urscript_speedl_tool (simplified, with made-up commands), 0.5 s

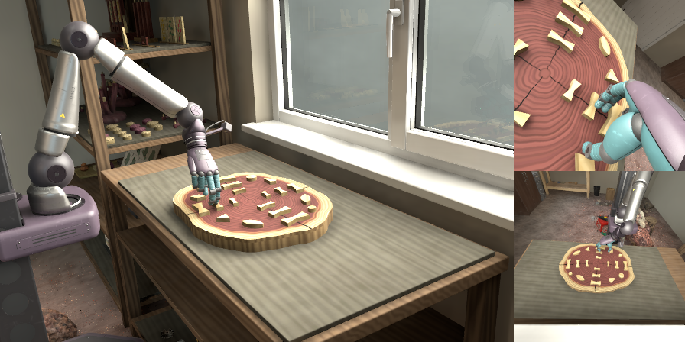R -166 508 1338, -7 100 2, 40 5 -92, 55, tips 15 11 124, 23 81 125, 7 82 125, -10 40 66, -22 39 59. Base. Camera 582, -2 31 95, 100 6 0

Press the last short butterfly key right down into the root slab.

speedl(in_tool([-0.003, 0.001, 0.004, 0.00, 0.00, 0.00]), a=5)
rq_move(106)
set_thumb([0.000, 0.000, 0.000])
set_index([0.002, 0.003, 0.001])
set_middle([0.000, 0.000, 0.000])
set_ring([0.000, 0.000, 0.000])
set_little([0.000, 0.000, 0.000])
set_base([0.000, 0.000, 0.000])
